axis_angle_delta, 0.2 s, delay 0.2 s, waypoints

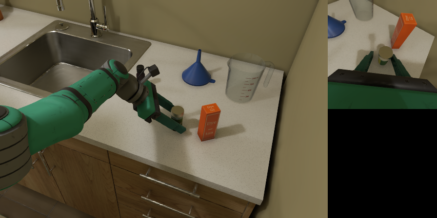R 636 486 28, 61 36 -71, 50 -86 0, 67. Camera 808 -106 678, -25 67 -70, 93 38 2

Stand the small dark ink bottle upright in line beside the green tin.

position: 0.3 -0.2 0.0; rotation: -0.37 0.23 0.90 0.2
